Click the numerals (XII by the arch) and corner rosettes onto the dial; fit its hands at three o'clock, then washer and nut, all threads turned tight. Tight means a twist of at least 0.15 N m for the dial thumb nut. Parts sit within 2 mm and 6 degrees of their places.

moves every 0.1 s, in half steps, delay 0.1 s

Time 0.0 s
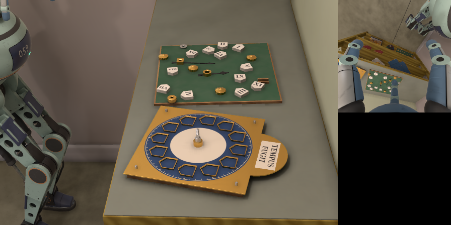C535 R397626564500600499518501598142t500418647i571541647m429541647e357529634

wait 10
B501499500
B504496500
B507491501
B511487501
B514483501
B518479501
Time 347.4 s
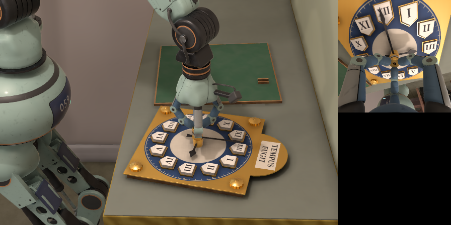C535 R507676488500600500405500468017t500483632i514509632m486508632e453558524

R500502500500608500500
R500502500500592500500
R500500500499568502500
R502500501499538502500
R500502500500514500500
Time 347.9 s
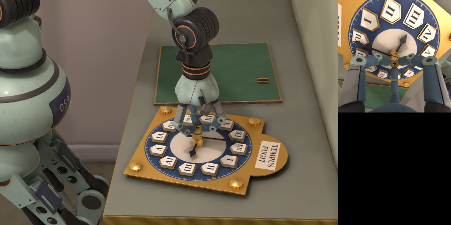C535 R507676488500600500408500539017t500483632i514509632m486508632e453558524

Rt500503499i494496496
Ri493495495m508496495
Ri495496497m506497497
Rt500501500i498499499m502499499
Rt500499500i501501500m499501500
Rt500497500i503502500m497502500
Rt500495500i504502500m496502500
Rt500497500
Ri502501500m498501500
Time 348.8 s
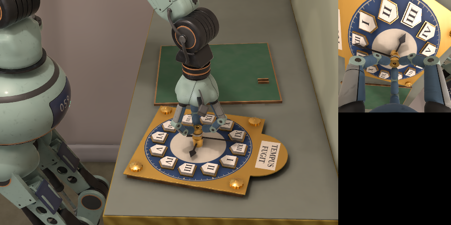C535 R507677488500600500408500540024t500479632i517510632m483510632e453558524

Rm499501500
R500498500500496500500t500499501
R500498500500474500500
R500500500500446500500
R502500501500418500500
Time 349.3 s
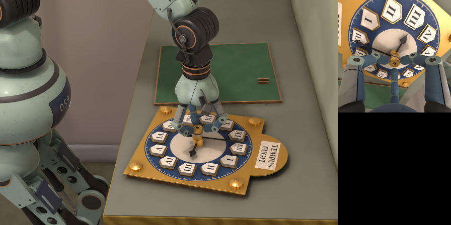C535 R507676488500600500404500527027t500478633i518511632m481511632e453558524

R502500501501398498500
R500500500501390498500
R498500499501388498500
R500500500500390500500
R500500500500388500500
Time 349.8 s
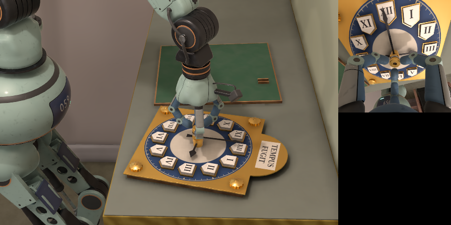C535 R508676488500600500430500428027t500478633i519511632m481511632e453558525

R500500500502390501500
R500500500503390499500
R501500498501390498500
R500500500500390500500
R500500500500388500500
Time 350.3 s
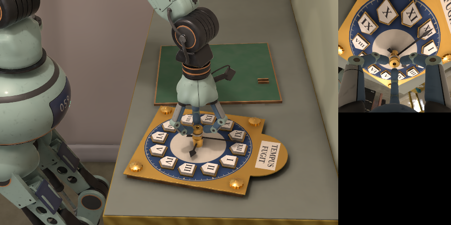C535 R508676488500600500526500404027t500478633i519511632m481511632e453558525

R500500500503388499500
R500500500503388499500
R500500500500388500500
R500500500500388500500
R500500500501388498500
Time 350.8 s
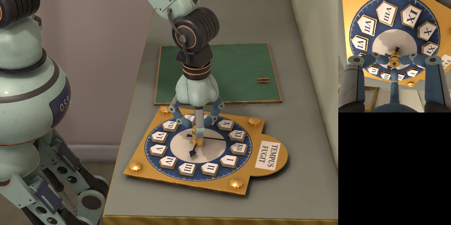C535 R508676488500600500597500474027t500478633i519511632m481511632e453558524

R500502500501388498500
R500500500500388500500
R500500500500390500500
R500500500500388500500
R500500500500388500500
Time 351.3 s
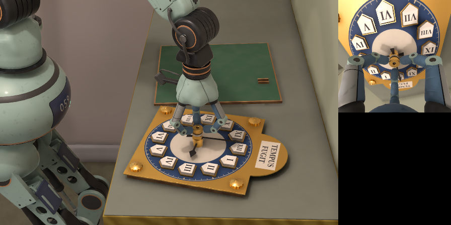C535 R508676488500600500571500570027t500478633i519511632m481511632e453558524

R500500500501388498500
R500500500503388499500
R500500500500388500500
R500500500500388500500
R500500500500392500500
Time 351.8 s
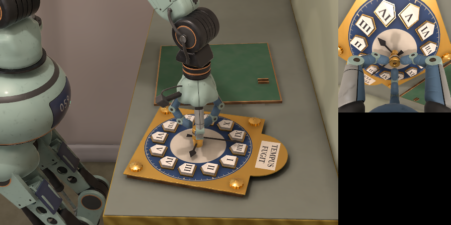C535 R508676488500600500475500597027t500478633i519511632m481511632e453558524

R500500500501408498500
R500500500501430498500
R498500499500462500500
R500500500500488500500
hold
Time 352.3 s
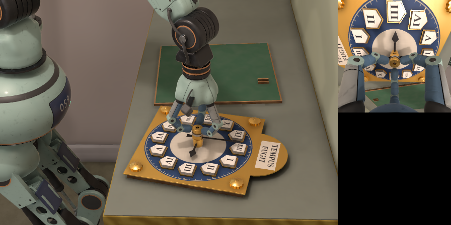C535 R508676488500600500429500570027t500478633i519511632m481511632e453558524

R500500500t500505500i496497500m504498500
hold
Rt500505500i496498500m504498500
Rt500504500i496498500m504498500
Rt500499500i499500500m500499500
Rt500501498i497498498m503498498
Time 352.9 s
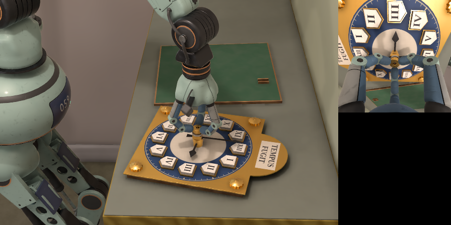C535 R507676488500600500429500570018t500483632i515508633m485508633e452558524

Rt500503497i495497496m505497496
Rt500503498
Ri495497497
Rt500503499m505498498
hold
R500500500500504500500
R500502500500526500500
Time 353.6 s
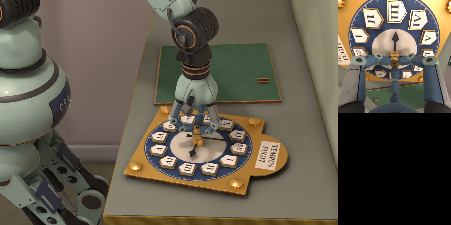C535 R507676488500600500429500571018t500483632i515508633m486508632e452558524

R500502500499552502500
R500502500499582502500
R500502500500602500500m504497497
R500502500500608500500
R500502500499612502500
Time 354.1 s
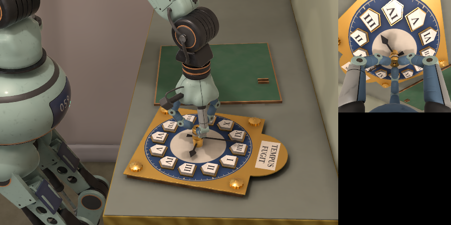C535 R508676488500600500499500600018t500483632i515508632m486509632e453558524

R500502500499612502500
R500502500500610500500
R500502500500610500500
R500502500499612502500
R500502500499612502500
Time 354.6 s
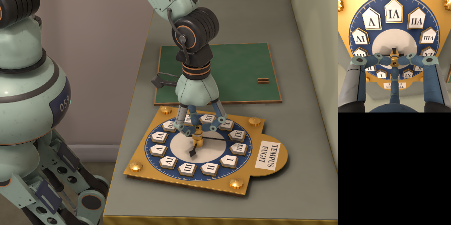C535 R508676488500600500586500551018t500483632i515508632m486509632e453558524

R500502500500612500500
R500502500500612500500
R499502502500612500500
R499502502499612502500
R500502500499612502500
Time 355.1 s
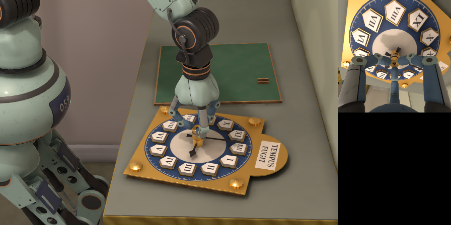C535 R507676488500600500587500451018t500483632i515508632m486509632e453558524

R500502500497612501500
R500502500498612499500
R500502500500612500500
R500502500500612500500
R502502501499612502500
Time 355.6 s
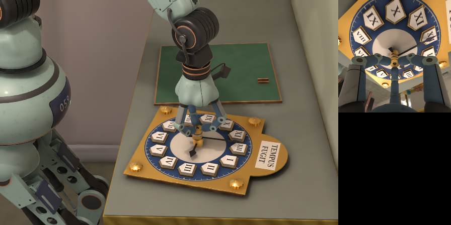C535 R507676488500600500502500400018t500483632i515508632m486509632e453558524

R502502501499614502500
R500502500498612499500i494499497m503495497
R500502500498612499500
R500502500499612502500i493499497m504494497
R500502500499614502500t500503498i492499496m505494496
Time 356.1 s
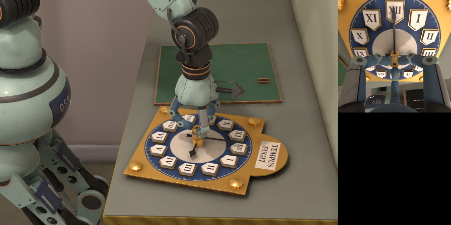C535 R507676488500600500414500448018t500483632i516507632m486509632e453558524

R500502500499612502500
R502502501500608500500t500505498i491499496m506492495
R502502501498592499500
R500502500497572501500
R502504501499540502500i489502495m504489494
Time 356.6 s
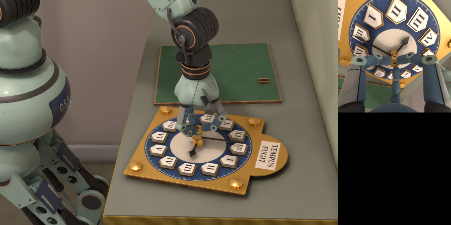C535 R507676488500600500404500529019t500483633i517504632m487512632e452558524

R502504501
Ri488505495
hold
Rt500503498i493500497m505493496
Rt500501499i500497499m501497499
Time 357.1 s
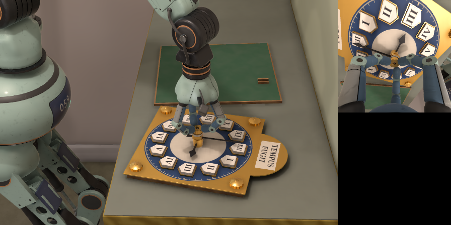C535 R507676488500600500408500539018t500483632i514508632m488513632e453558524

Rt500499500i503496500m499501500
Rt500497500i504499500m497502500
Rt500496500i505500500m495503500
Ri505500500m497502500
R500500500
